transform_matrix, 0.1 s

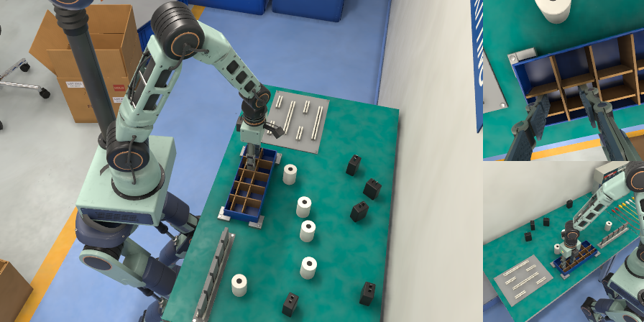R 341 187 847, 1 0 -100, -16 -99 -1, 48. Base. Camera 405 -733 2000, -7 61 -79, 99 11 0
matrix: 0.987 -0.158 0.006 0.341 -0.159 -0.987 0.005 0.187 0.005 -0.006 -1.000 0.847; gripper: 0.048
base: 0.000 0.000 0.000

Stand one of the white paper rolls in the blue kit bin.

matrix: 0.987 -0.159 0.005 0.342 -0.159 -0.987 0.006 0.187 0.004 -0.006 -1.000 0.847; gripper: 0.056
